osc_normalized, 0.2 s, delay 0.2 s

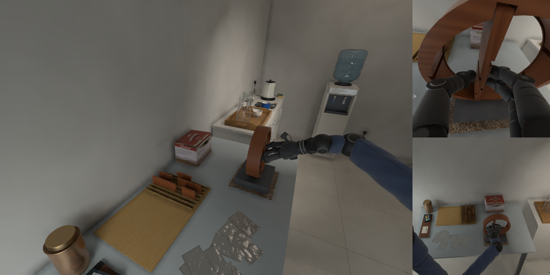R 331 -942 182, 75 -43 -50, -44 -89 9, 22, tips 0 -22 176, 15 22 178, -15 22 178. Base. Camera 509 -146 657, 11 -89 -45, -99 -12 0

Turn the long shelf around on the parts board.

[-0.077, 0.028, 0.002, 0.000, 0.000, 0.000, 0.68, 0.000, 0.000, 0.000, 0.000, 0.000, 0.000, 0.000, 0.000, 0.000, 0.000, 0.000, 0.000]
